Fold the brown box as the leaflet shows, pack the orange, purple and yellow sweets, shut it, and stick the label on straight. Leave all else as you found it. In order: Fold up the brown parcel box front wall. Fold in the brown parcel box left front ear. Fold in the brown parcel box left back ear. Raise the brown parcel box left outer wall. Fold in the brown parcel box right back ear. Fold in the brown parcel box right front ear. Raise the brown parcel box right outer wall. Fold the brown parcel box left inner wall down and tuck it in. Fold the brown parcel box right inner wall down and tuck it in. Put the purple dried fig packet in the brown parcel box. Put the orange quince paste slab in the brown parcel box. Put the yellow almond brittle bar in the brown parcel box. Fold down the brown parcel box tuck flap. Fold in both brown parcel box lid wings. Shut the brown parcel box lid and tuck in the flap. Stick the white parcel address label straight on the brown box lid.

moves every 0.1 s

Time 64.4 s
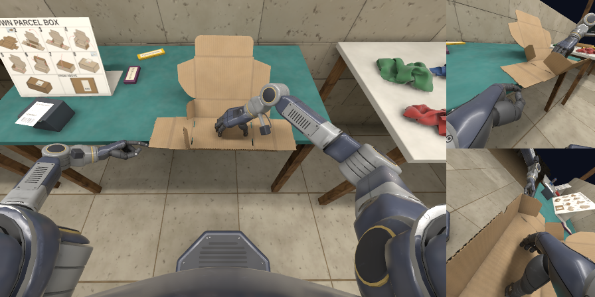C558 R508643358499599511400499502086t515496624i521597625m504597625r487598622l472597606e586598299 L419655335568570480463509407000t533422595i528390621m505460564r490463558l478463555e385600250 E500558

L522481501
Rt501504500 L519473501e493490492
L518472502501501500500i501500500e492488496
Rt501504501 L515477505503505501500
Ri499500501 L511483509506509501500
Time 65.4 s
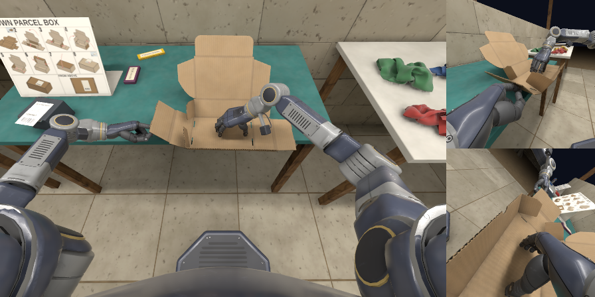C558 R508643358499599511400498502085t515496625i521597626m504597625r487598622l472597606e586598299 L432637342559577474437523426000t533422595i529392622m505460564r490463558l478463555e384594263 E500558

Rt501511501i500497500m500497500 L507493513512513501500i500498499e504494524
L509494513513512500500i500497499
Rt500510501m500499500 L510495513513511499500i500498499
Rt500507501m500501500 L510496513514510498500i501497499
Rt500506501i500497501 L510496514514510498500i501497499
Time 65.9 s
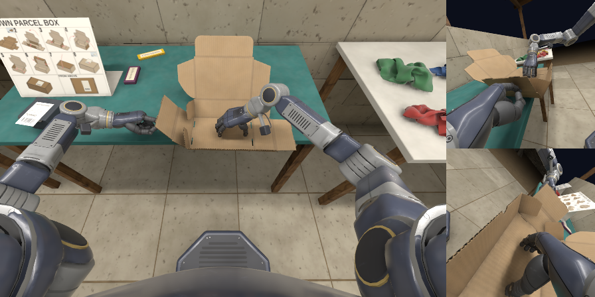C558 R508644358499599511400499502084t515497625i521597625m504594625r487598622l472597606e586598299 L436634350554582481423539449000t533422595i529392622m505460564r490463558l478463555e387594274 E500558

Rt500504500i500498500m500502500 L511497514514510498500i501496499
Rt500503500 L510497513514509498500i500497499
Ri500499500 L507498508509506499500
Rt500503500 Li500497499
Rt500503501
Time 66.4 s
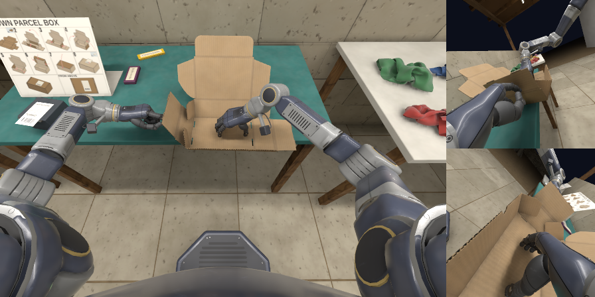C558 R508644358499599511400499502086t515496624i522597625m504596625r487598622l472597606e586599299 L440633355554583490419549468000t533422595i529391621m505460564r490463558l478463555e391594280 E500558

Rt500502501m500501500 Li500497499
Li499497499
L503500502502501499500
L508500506508503497500
L514500509513503494500e507506505
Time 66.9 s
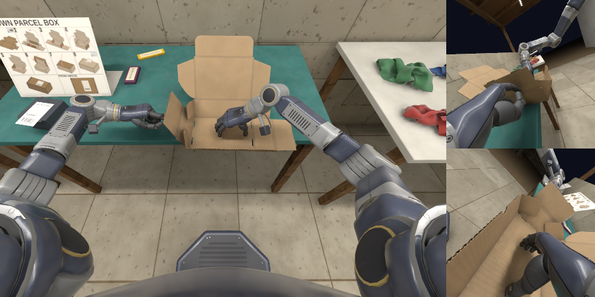C558 R508644358499599511400499502086t515496624i521597625m504596625r487598622l472597606e587599299 L441633356556583493419552472000t533422595i529389621m505460564r490463558l478463555e392595281 E500558

L517501510515502492500
L519502509514501492500i500499500
L522503507512501493500
L522504505508500496500
L521505502504500498500
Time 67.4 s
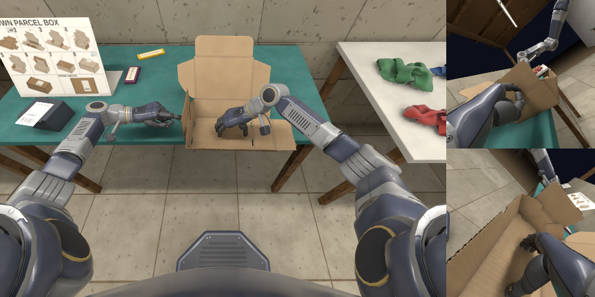C558 R508643358499599511400498502086t515496624i521597625m504596625r487598622l472597606e586599299 L452634361566575509426567488000t533422595i529388621m505460564r490463558l478463555e398601282 E500558

L516504500i500499500
hold
Rt500503500 L498500500
L487498500i501500499
L476496499e491491500
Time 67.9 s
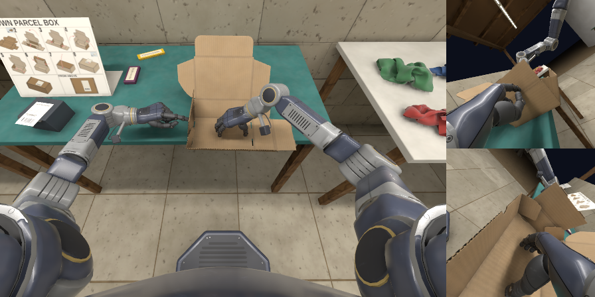C558 R508643358499599511400499502086t515496624i521597625m504596625r487598622l472597606e586599299 L453634361567574510427567489000t533422595i528388621m505460564r490463558l478463555e398602282 E500558

L468493498500499502500
Rt500502500 L464488498499498504500i500502500
L465482497499496506500
L469478497498495507500i500502501
Rt500502501 L474476497498495509500e481481490
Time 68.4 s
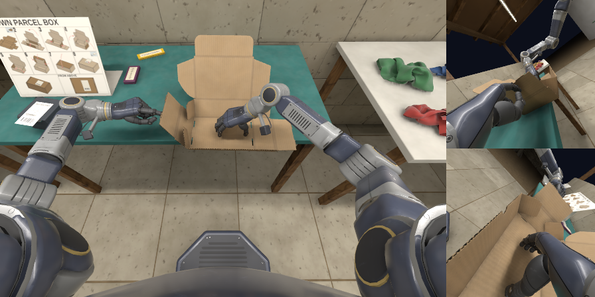C558 R508643358499599511400498502086t515496624i521597625m504596625r487598622l472597606e587599299 L435626360560579513422561484000t533422595i529391621m505460564r490463558l478463555e391596278 E500558

L484474500498497511500e483477494
L497470502497498513500e485473500
L508468504496499515500i500499500
L512467505496500516500
L512470505496500514500
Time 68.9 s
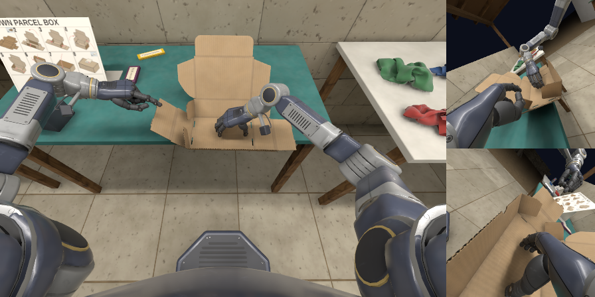C558 R508643358499599511400498502086t515496624i521597625m504596625r487598622l472597606e586599299 L432611361537592509410538478000t533422595i529390621m505460564r490463558l478463555e383581279 E500558

L510475505497500512500
L507483503498500508500e499477510
L504492501499500504500
hold
L500500500
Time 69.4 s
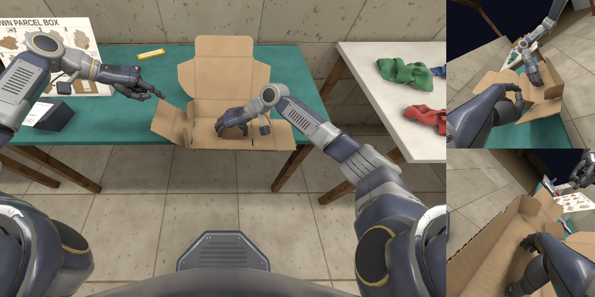C558 R508643358499599511400499502086t515496624i521597625m504596625r487598622l472597606e586599299 L435603362525597506406525477000t533422595i529390621m505460564r490463558l478463555e382571283 E500558

hold
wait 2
Lt499505506i499501500m500501503r500500501
Lt497524522i496502502m500502519r500503512l500500502
Lt491560532i494504503m499477551r499493542l501503524
Lt488574524i493504502m499446557r497457561l498483549
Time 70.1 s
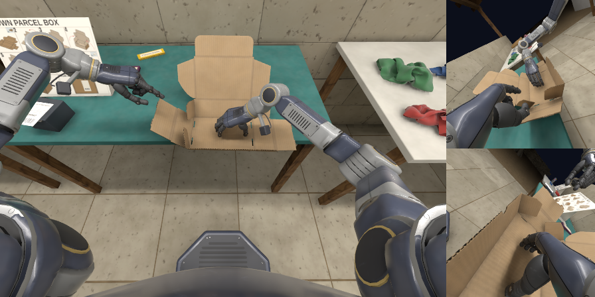C558 R508643358499599511400499502086t515496624i521597625m504596625r487598622l472597606e586599299 L435603362525597506406526477003t531444616i526391623m505462586r489467573l479465560e382571282 E500558

Lt486563509m499435540r499437551l494444548
Lt489540497r499436522l491433525
Lm500477500l497452501
Lt497509497r499485497l500481494
Ll501492496
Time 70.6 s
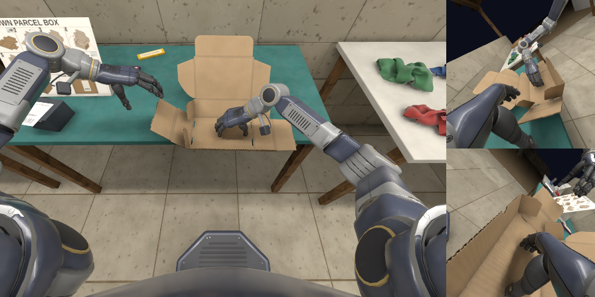C558 R508643358499599511400499502086t515496624i521597625m504596625r487598622l472597606e586599299 L435603362525597506406526477096t515511623i521394624m504395625r488395622l472401605e382571282 E500558

R501508499 L503500500501501501500t500492501i500509502m500505500r500504500l500499500
R501497499 L514500499501504504500m500505500l499500500
R502483499 L528500497502507507500i500507501m500505500r500505500
R505466500499501500500 L541500495503509510500m500505500r500505500l500502501e508487517
R510456500498504502500t500499500 L549500493504511512500t500497501m500501500l500503502e512484522
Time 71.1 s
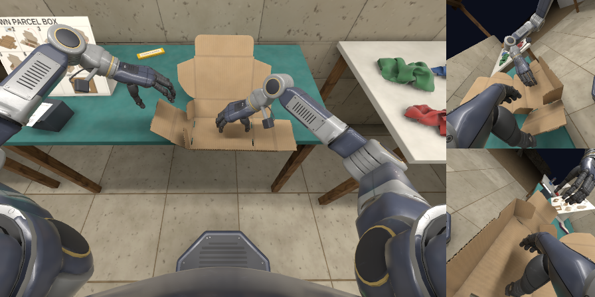C559 R510634357500600509400499504084t515497625i521596625m504596625r487598622l472597606e588595299 L448604360514599507402515489085t515503624i521403625m504401625r488401622l472400604e384568285 E500558

R518455502497507504500 L551502493504511512500t500492501i500503501m500502500e517484527
R525459505495510505500 L551505494503510511500t500501500i501500500m500502500e520488527
R530467507494511506500 L549510495502507508500i500499500e521493525
R533476508493512507500 L547516497502504504500i500499499e522500523
R536486509492514508500 L543522497e521506520
